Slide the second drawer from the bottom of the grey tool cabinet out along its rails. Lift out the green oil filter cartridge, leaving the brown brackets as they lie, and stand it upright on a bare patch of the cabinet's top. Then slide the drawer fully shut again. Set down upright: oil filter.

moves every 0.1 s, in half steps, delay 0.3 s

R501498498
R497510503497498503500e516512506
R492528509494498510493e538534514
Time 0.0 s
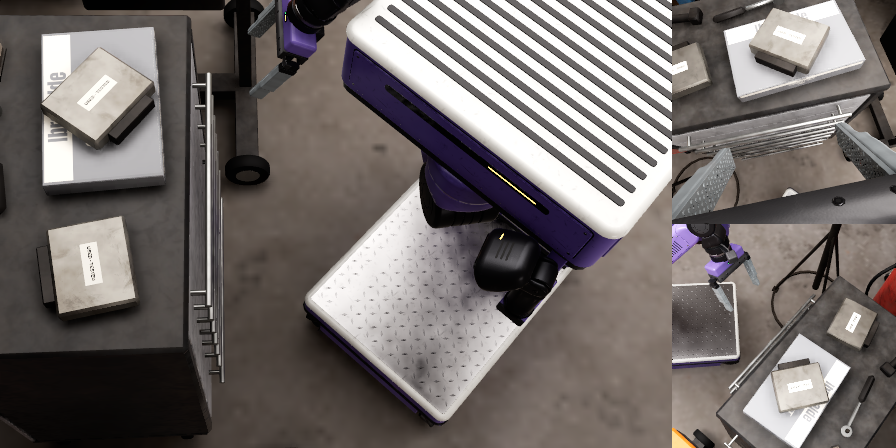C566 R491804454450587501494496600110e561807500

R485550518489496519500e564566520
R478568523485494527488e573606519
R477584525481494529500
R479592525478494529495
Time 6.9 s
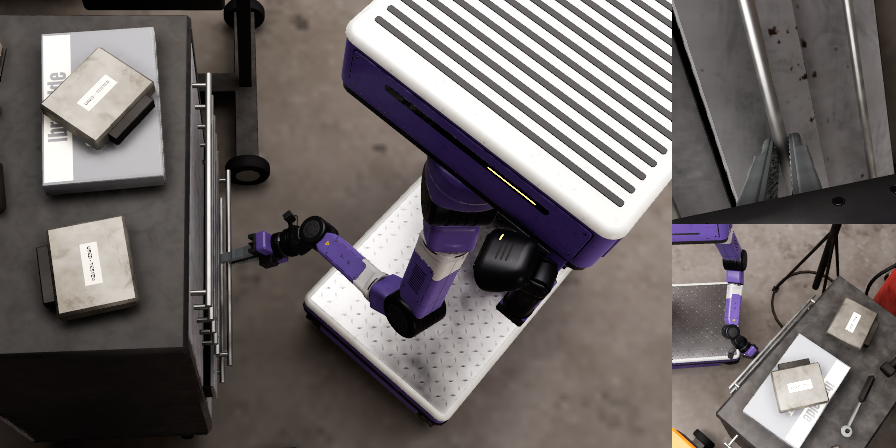C566 R473997440416554495554584503014e577919385

R599496507e512492476
R599496507e513492482
R599498507e510494488
R599498507e511496491
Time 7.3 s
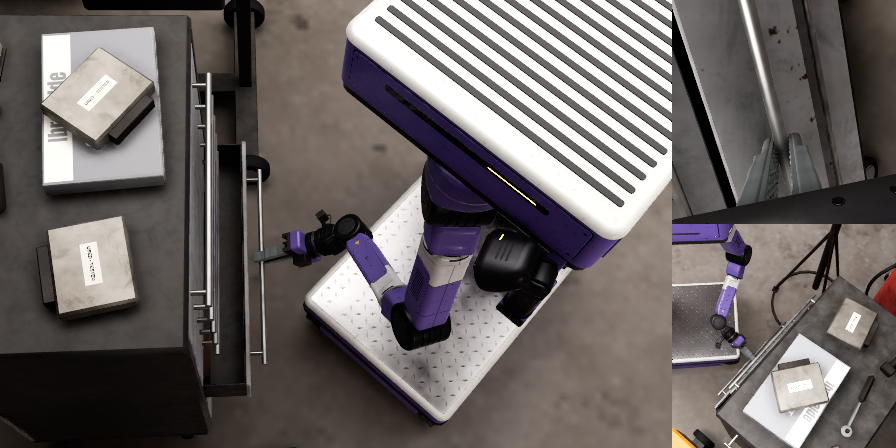C566 R494997442416554495554584503014e579916377

R599498507500500497500e509498495
R597498508e511500499
R596498507e510502503
R593498507e510502506
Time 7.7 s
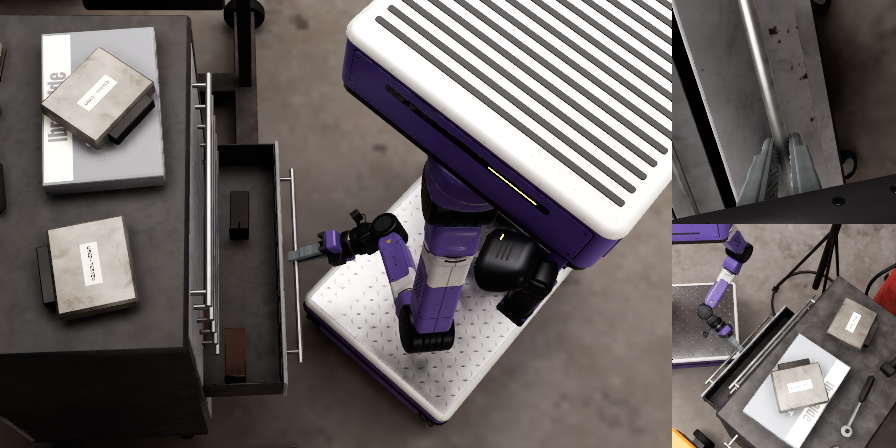C566 R515997443416554495554584503014e582915374

R586498507e509504511
R566498506
R543498505
R522498502
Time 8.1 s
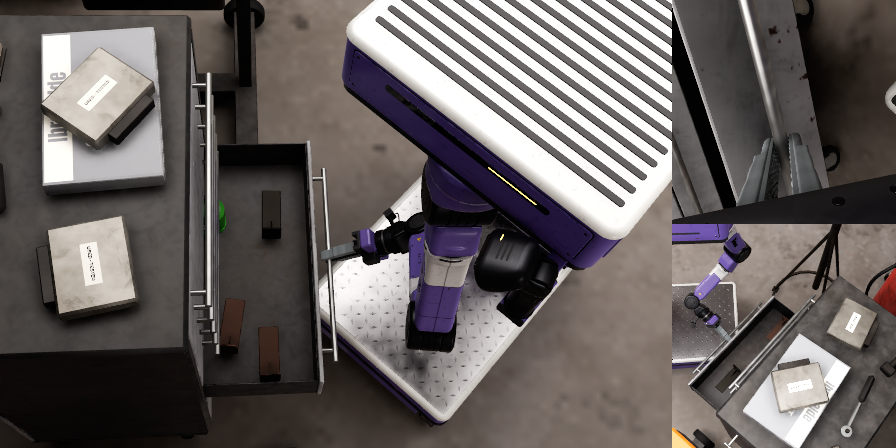C566 R536997444416554495554584503014e584916375

hold
hold
R502498501501500498517
hold
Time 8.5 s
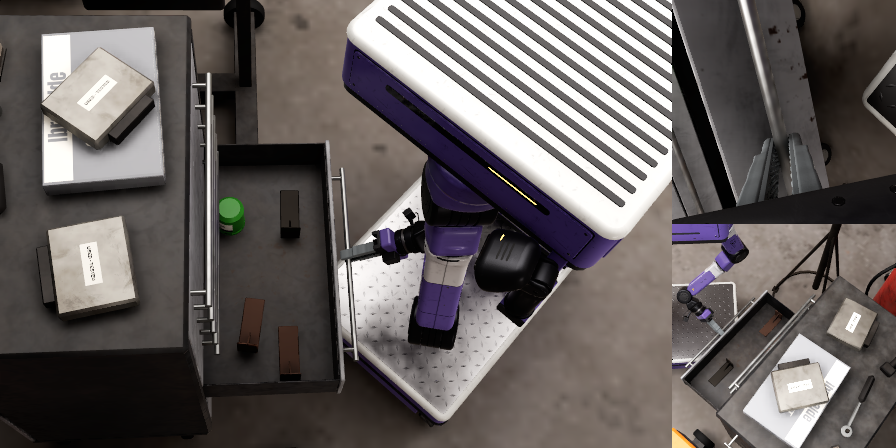C566 R546997445416554495554584503014e585916377

hold
R500498500
R503496500
R517486501
R531472503501500498512
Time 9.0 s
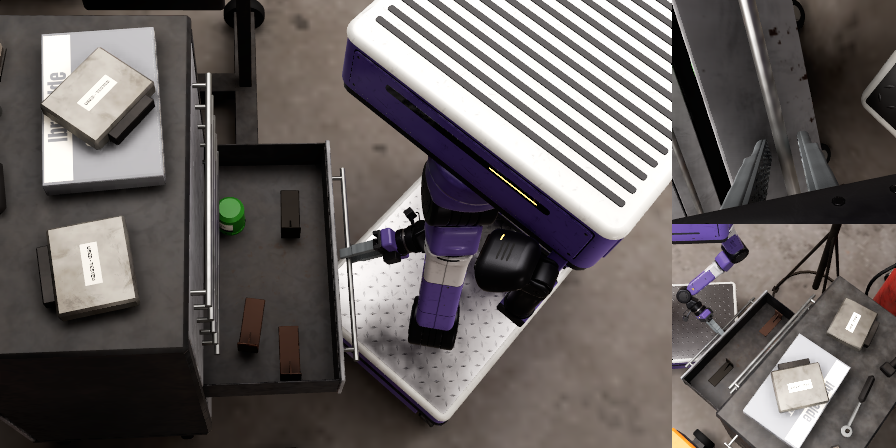C566 R546996445416554495554584504031e585916377

R523448506510496498500e499494483
R507428511520492498512e496490471
R480422512527490499500e497486463
R456424512533488499511e498482462
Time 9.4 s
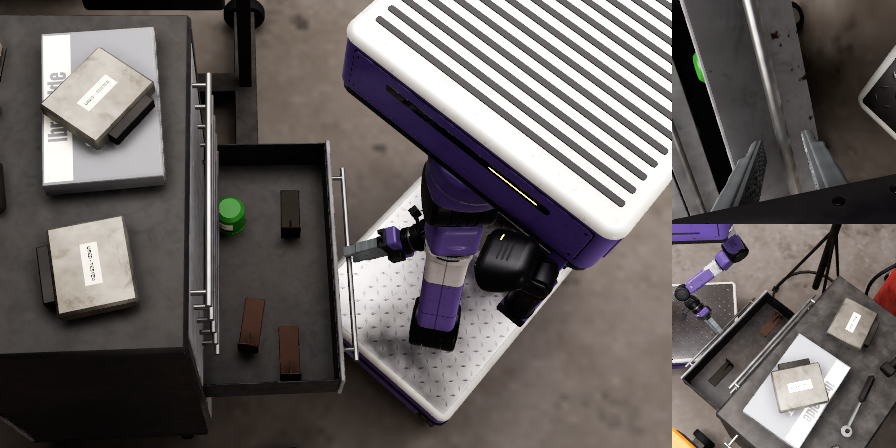C566 R550993445417555495555584504043e586916376

R446428515535486498500e498484465
R446434515534486500510e499486470
R445444516533486499500e500488479
R443458518534486497508e502492486
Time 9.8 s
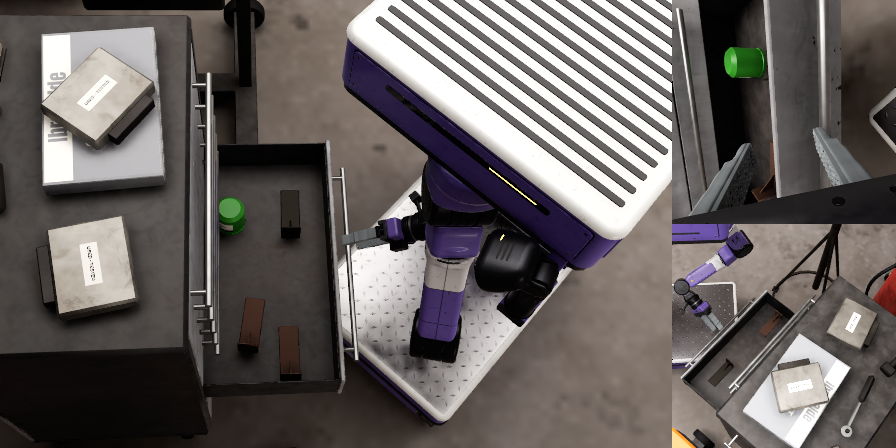C566 R547978448418557500556580524066e585913368

R441474518534486497500e502496491
R441488521534486497506e503500497
R440502522532486496500e503502505
R438514524532486496505e503506513
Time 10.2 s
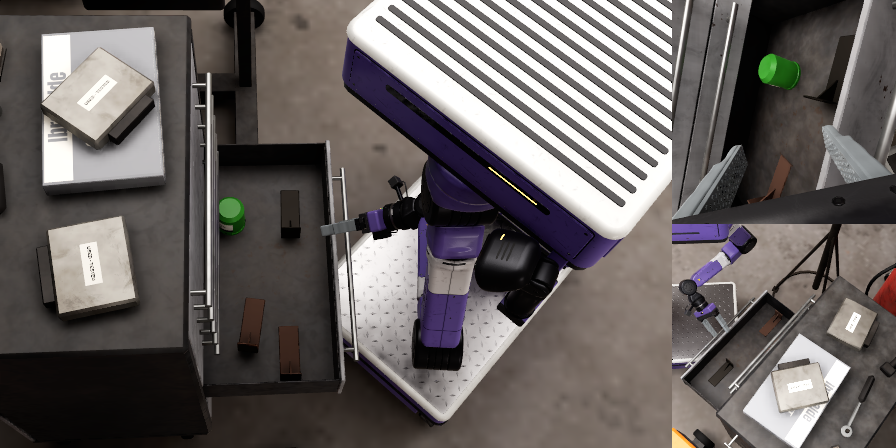C566 R535966451419559506553568550084e585910363

R438528524534484494500e500510518
R438536524534484494505e499512523
R437538525532486496500e500512528
R437540525532486493504e500514531
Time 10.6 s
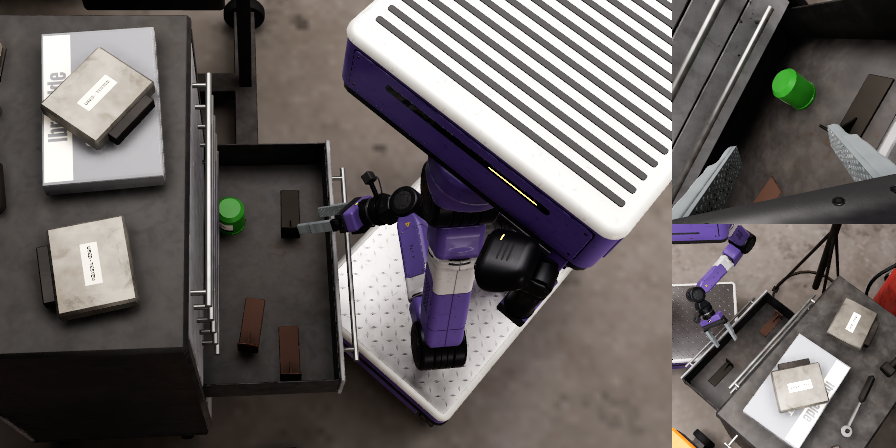C566 R521966456420559512548551571095e586911365

R437540525532486493500e497514534
R437540525532486493505e495514537
R441538524531486494500e495514540
R446534520528486495500e493514539
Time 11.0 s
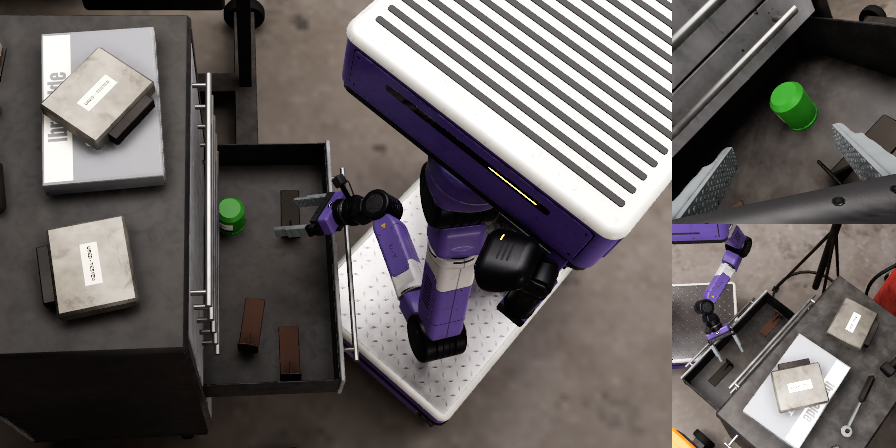C566 R507975461421559517540529587104e586914371

R460524516521490497500
R475516511514494496500
R488508505507498498500
hold
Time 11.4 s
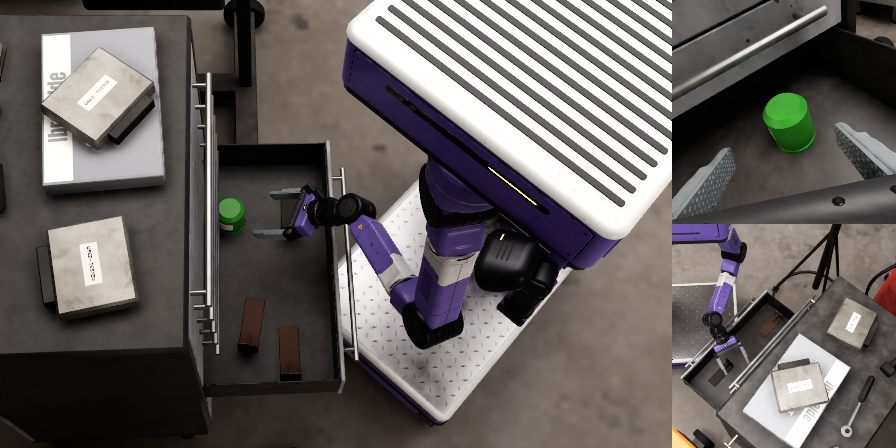C566 R493983467421558522531507595109e585917380

hold
hold
R485508506
R467520511500500500493
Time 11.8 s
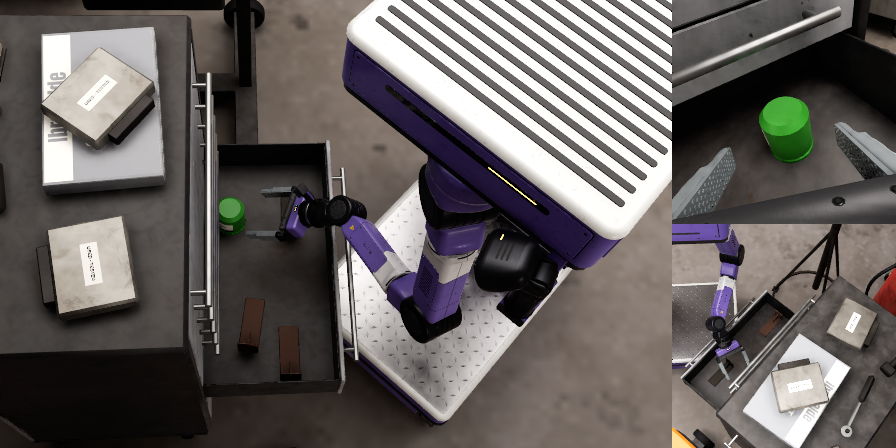C566 R490985468422558523528500596109e584918383

R452532517
R445538519500500500497
R449536517
R456530515500500500497
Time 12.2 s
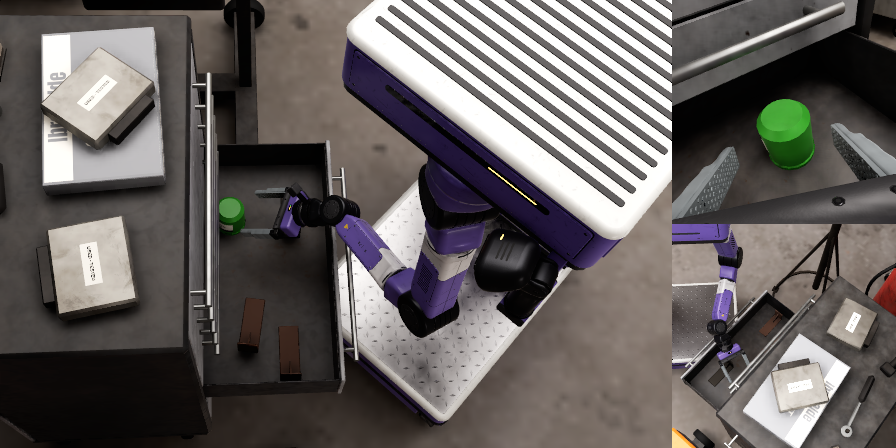C566 R485989470422558523528500596102e583919386

R458528512
R460528511
R468524510
R475516508
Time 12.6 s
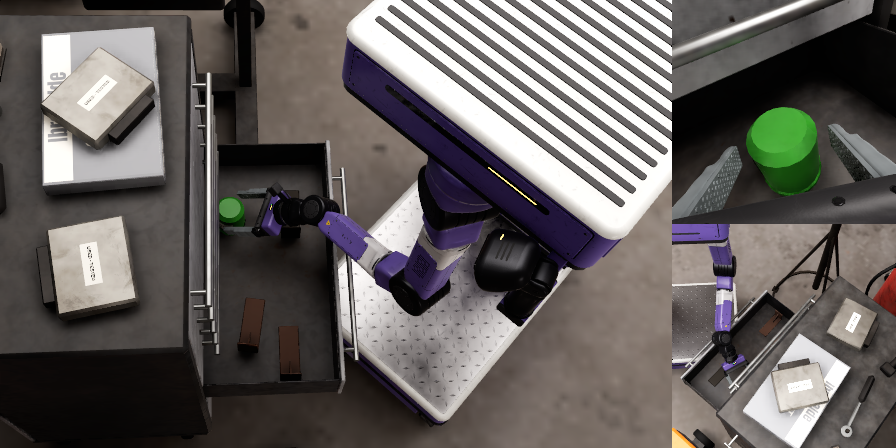C566 R474997473421557523528500596095e580921399

R486508504
R497502500500500500497
hold
R502496501500500500460
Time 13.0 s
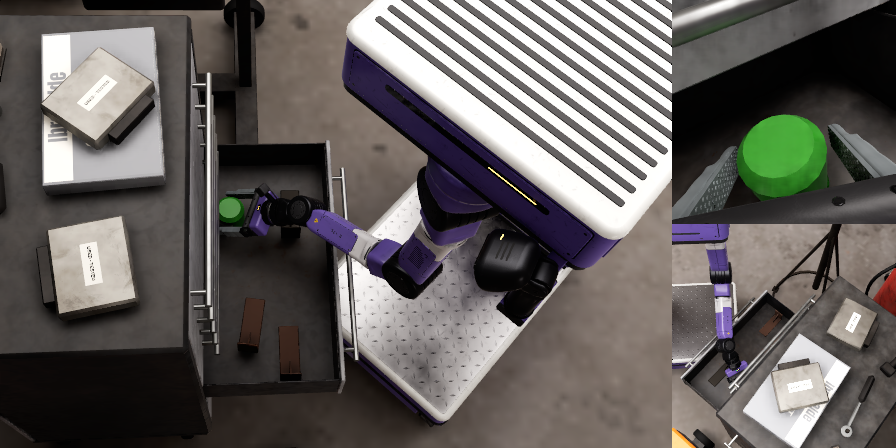C566 R467999475421557523528500596095e576921409

R502496501500500500460
R500498500500500500460
R500498500500500500490
R500498500500500500490
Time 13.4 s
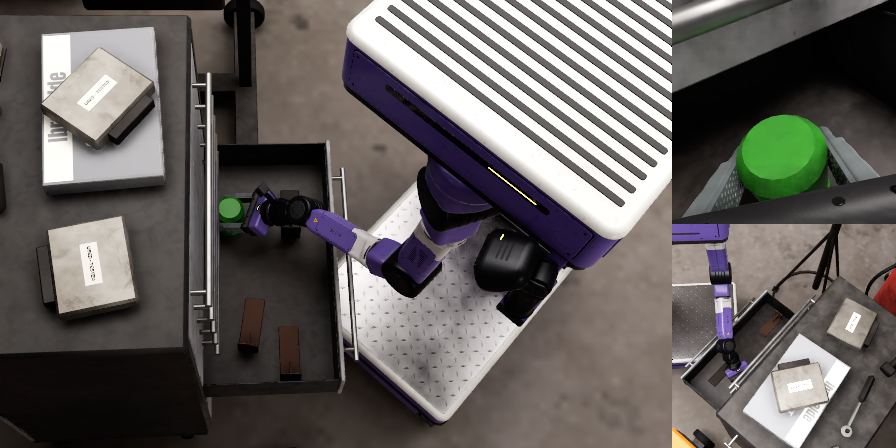C566 R467999475421557523528500596067e576921410

R500498500500500500490
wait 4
R506478500
R511456499
R521442500
R533434501e511498447
R540430502
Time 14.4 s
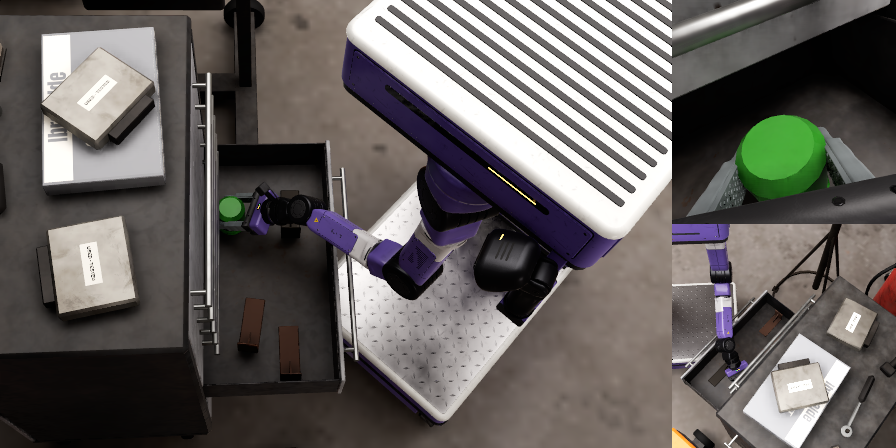C566 R468999475422558523528500596067e577921408

R539428504
R540418502
R540406502500498500500
R530398502500492500500e504496480
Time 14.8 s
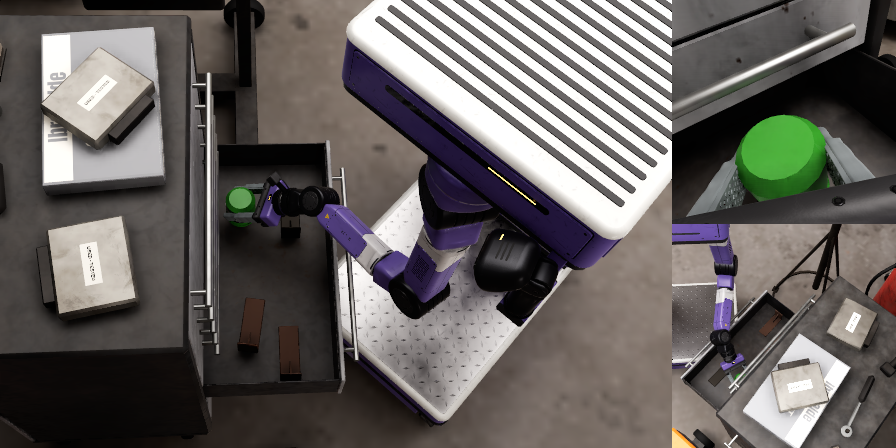C566 R475985475422558523528500596067e580921397

R517394501500486500500e497500500
R503392500500482503500e495504522
R491392498500478503500e492506540
R488390495500476500500
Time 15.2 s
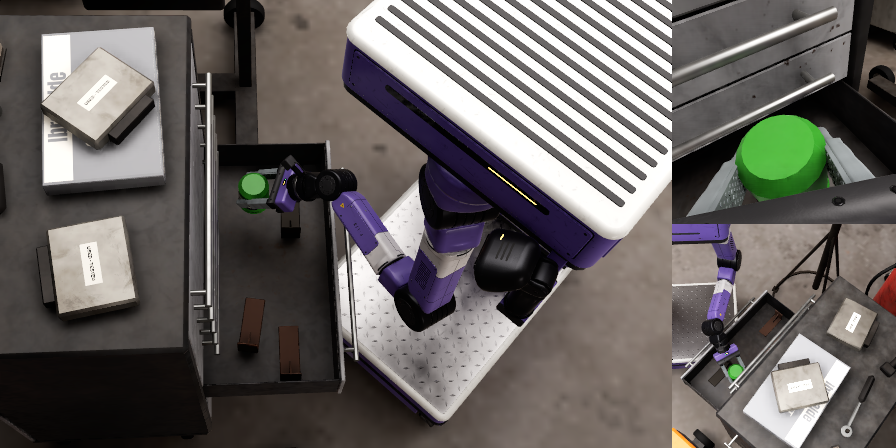C566 R483965476421558520525500597067e582920390

R491390492500474500500
R495390491499474502500
R497390487499472502500
R497390485502472501500
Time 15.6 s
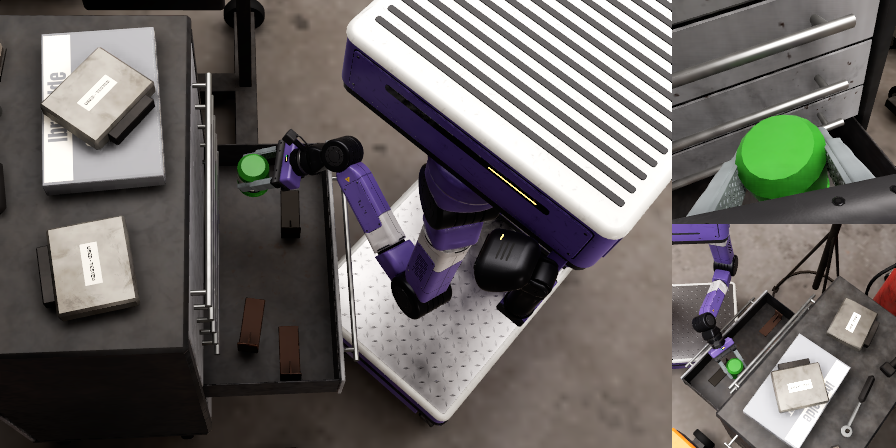C566 R482942475419558508509500600067e581921397

R500390484502472501500
R501388483499472502500
R501390483499472502500
R502390478499474502500e478476601
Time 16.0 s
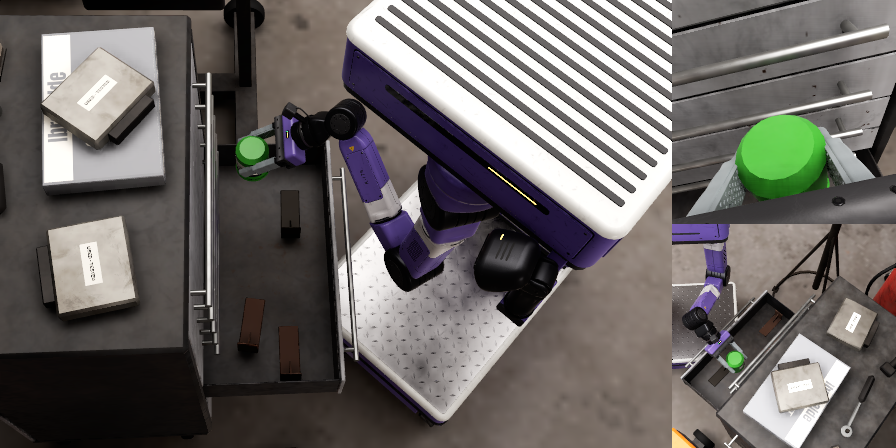C566 R482919472419558492490499599067e577921413

R501390474500476500500e479470600
R502392470500478500500e474464596
R500394463499480502500e477460593
R498396459500482503500e490452596
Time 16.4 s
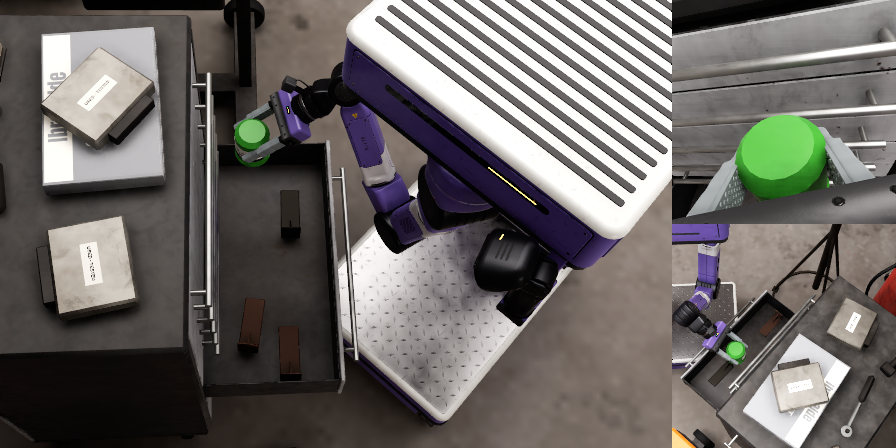C566 R483896468422558477472500596067e572918433

R499398455500484503500e502442601
R498400449499488502500e509434601
R498404443499490502500e512424601
R497408438500492500500e501420592
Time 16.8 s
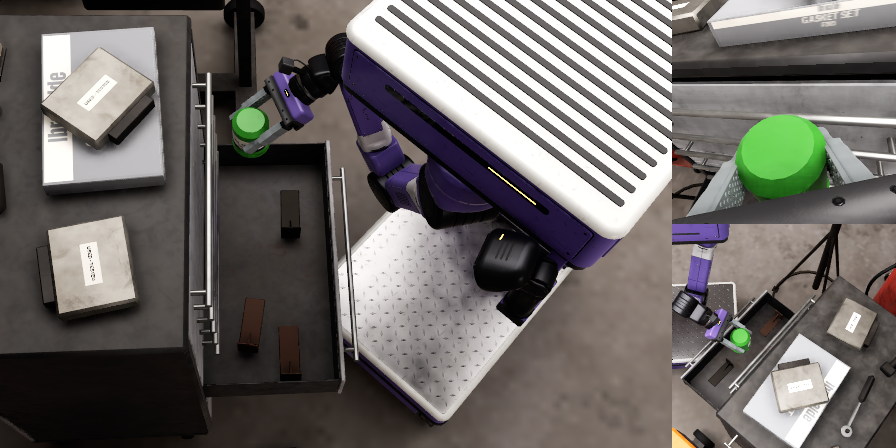C566 R482874460426558467459499591067e568909454

R497412435499494502500e478422573
R496418436499496502500
R495426441
R496442455
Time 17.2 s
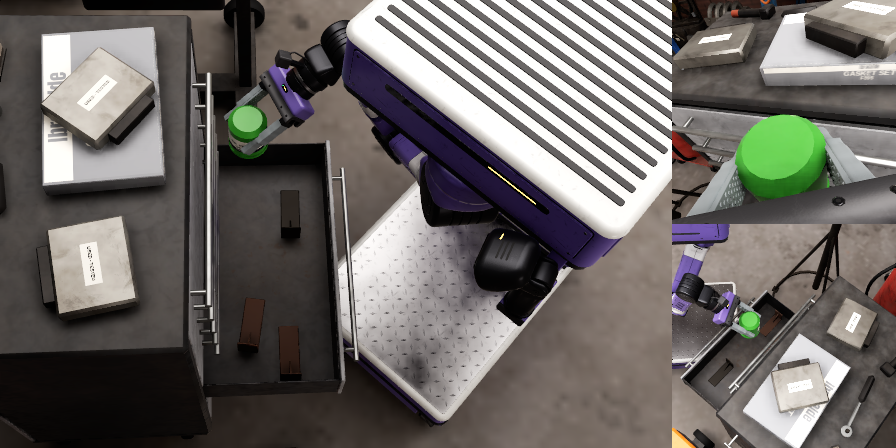C566 R482854447428558463454499589067e569893475

R498462472499498502500e487458525
R502480486e503476515
Re503492505
hold
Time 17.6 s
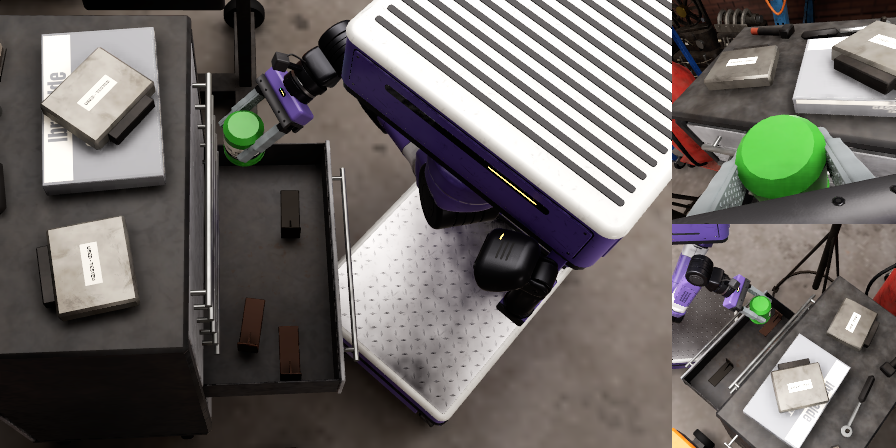C566 R481840436428558462453500588067e560878485

hold
R485498487
R466498472
R448500456
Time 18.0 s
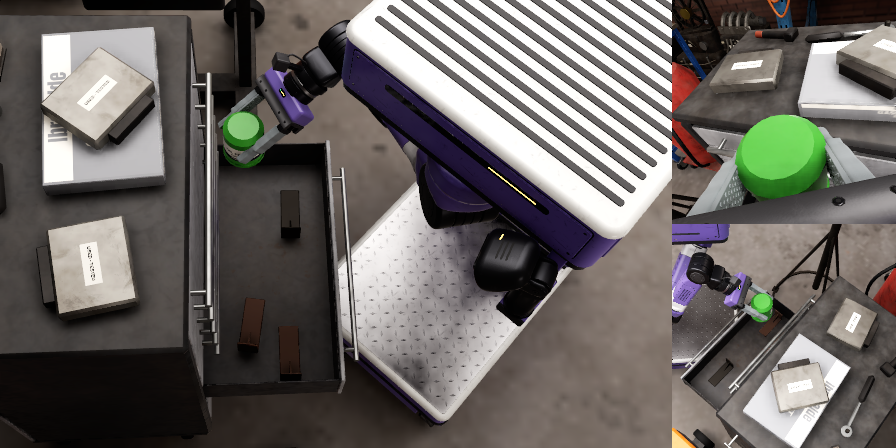C566 R481839435428557461452500588067e560875487

R436500449500500500500
R429502441
R426502438
R425502437
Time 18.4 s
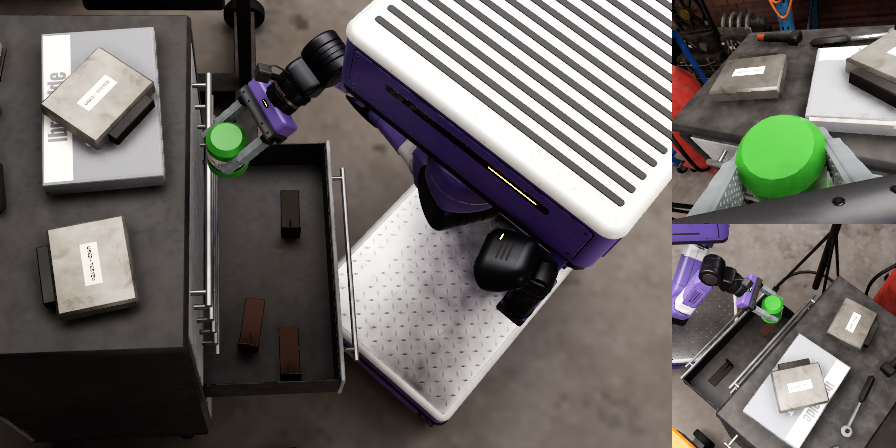C566 R472840428428558461452500588067e553874486

R425500437
R425504440
R433510446
R456528463
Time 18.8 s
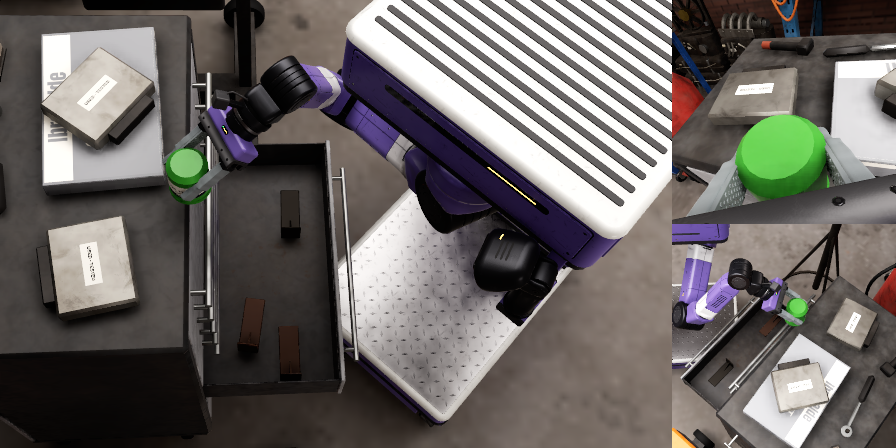C566 R455841415429558461452500588067e538870481

R480546480
R494546492
R500534500
R502526501
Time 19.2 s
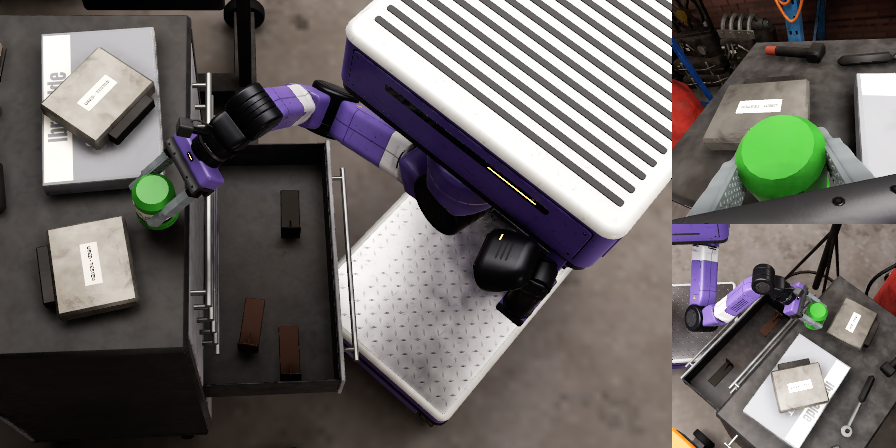C566 R442847405428558461452500588067e528870474

R503518500
R503508500
hold
hold
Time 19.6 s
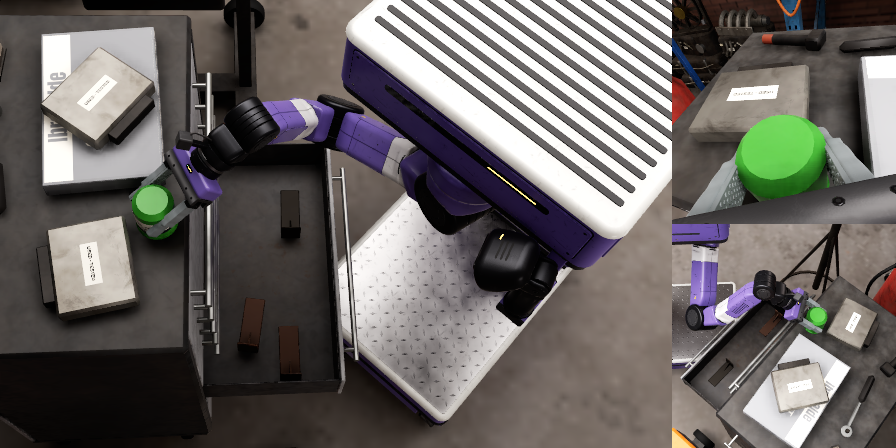C566 R442855404428558461452500588067e531878471

R503500500500500500523
hold
hold
hold
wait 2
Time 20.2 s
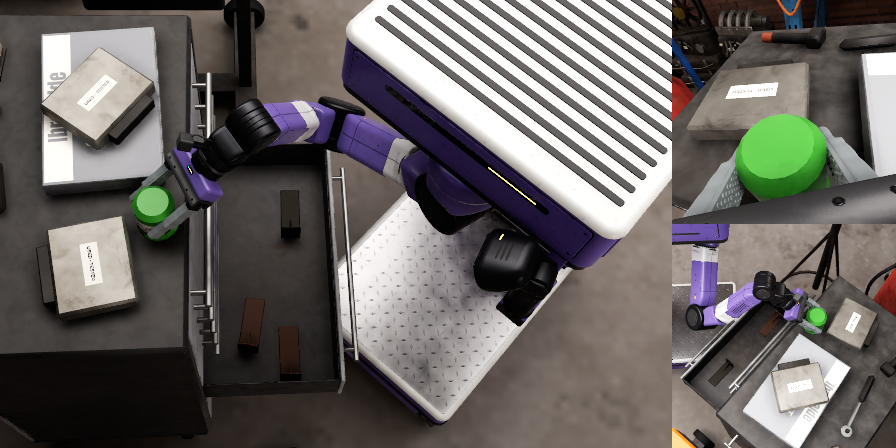C566 R442856404428557461452500588081e532879471

R509490505
R525478513
R548464524
R565450534
R576458546495500496500
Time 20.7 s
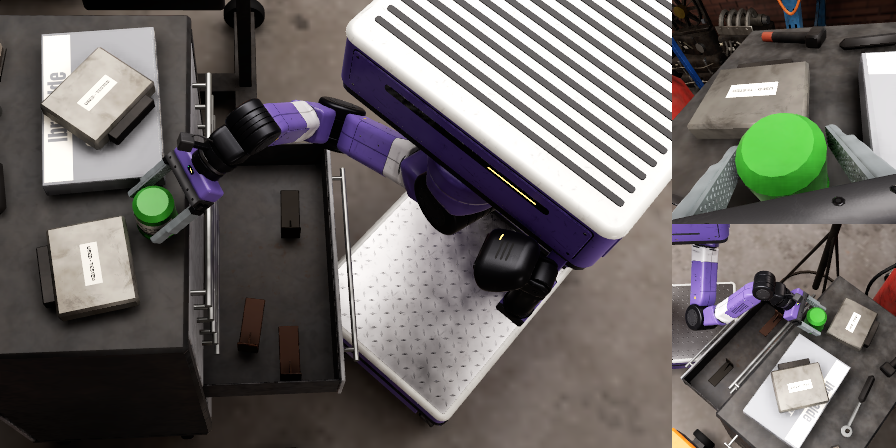C566 R443855405428557461452500588090e533879471

R583484554488500493500e565512531
R582512558479498490500
R578534560473498488500
R573550559472500487500
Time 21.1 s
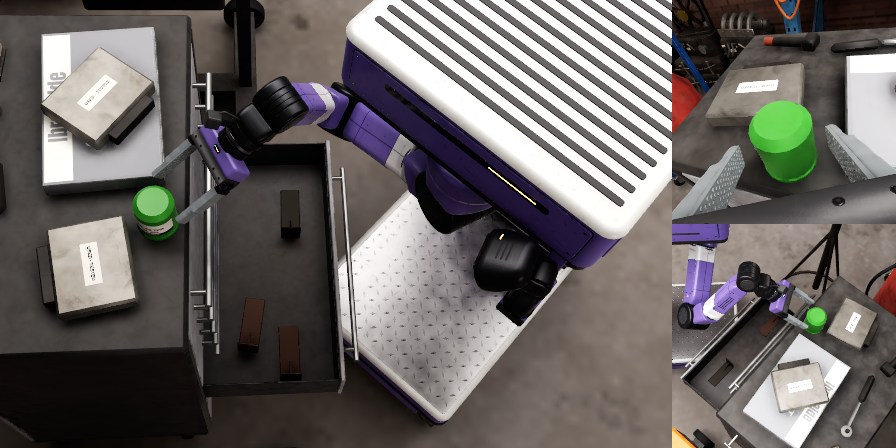C566 R456847412428557460452501588090e538875478

R572558558472502487500
R564564554473506488500
R557574550476512488500
R548586543479520488500
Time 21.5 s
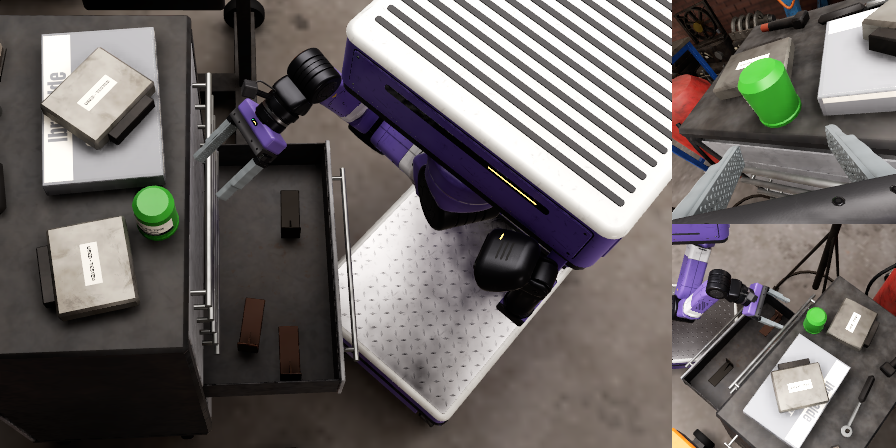C566 R473853425433554450453521586090e558889476

R536596535482526490500
R524600528486530491500
R515600520489534491500
R511602517492536491500
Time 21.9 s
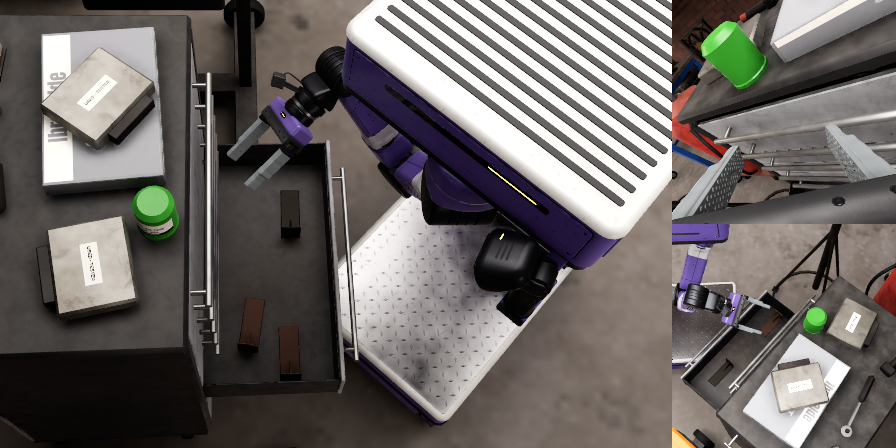C566 R485870436431550447464540584090e575907458

R510602519494536492500
R514602517495534493500e486506337
R525606513498530493500e506492353
R536606510502526494500e526484373
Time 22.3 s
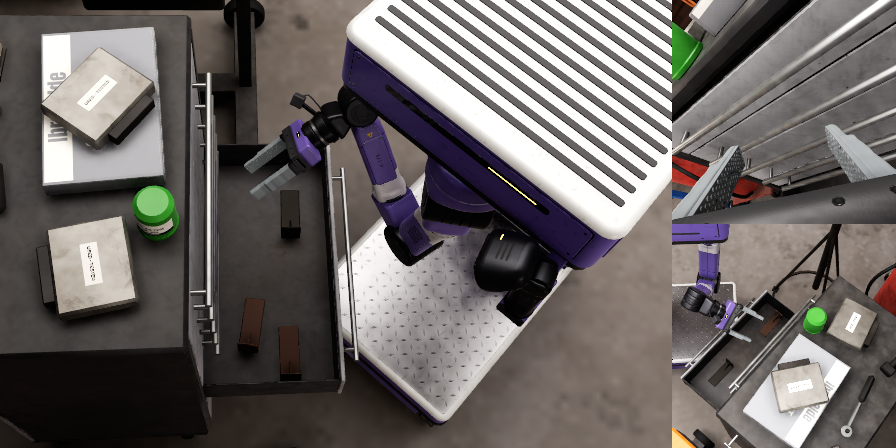C566 R489892442422549460487550586090e577920422

R545602509505522494500e537480393
R553596508509516495500e532478409
R563590506513510497500e520474420
R570582501517504499500e512476432
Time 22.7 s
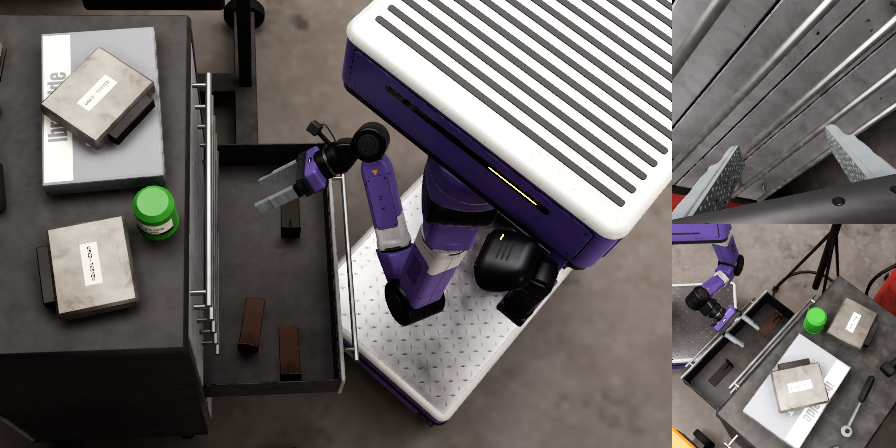C566 R494915445416550478508552585090e578919389

R577576499520500498500e509478445
R581570497521494500500e511482459
R585566495524490499500e512486473
R589562494526486501500e514490483
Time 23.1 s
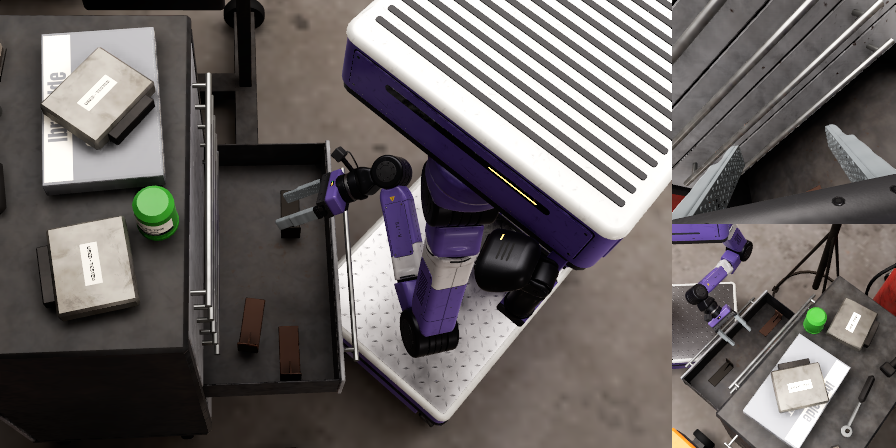C566 R508935446416553489516544588090e583914371

R589560494526486501500e516494490
R589560494527486499500e515496494
R589560494527484499500
R582564493524486499500e540498505
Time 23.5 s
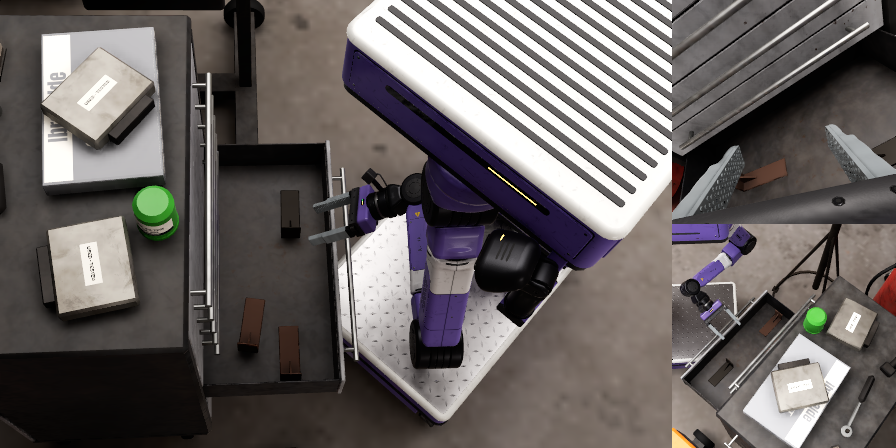C566 R527950445416554493510527596090e585911364

R570574494521488500500e539500509
R544586495516490500500e519506518
R507594498508494499500e504512524
R483582499e496510520
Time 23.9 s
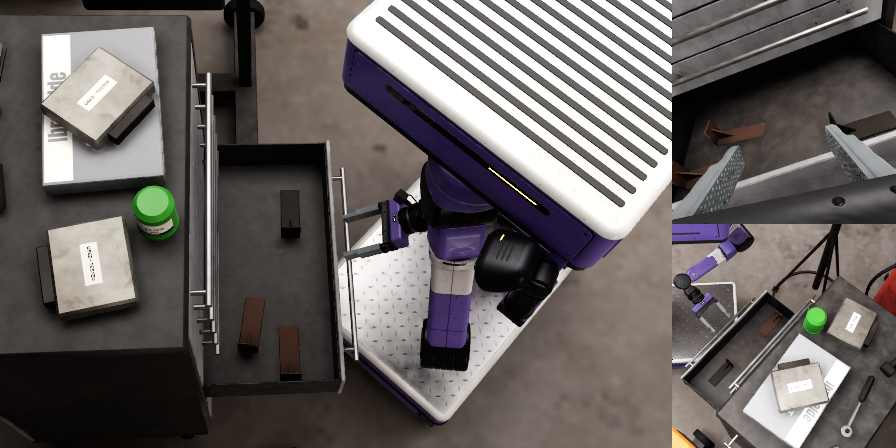C566 R546964443416554495499508600090e591910364

R470556498e493506512
R474530499
R487510500
hold
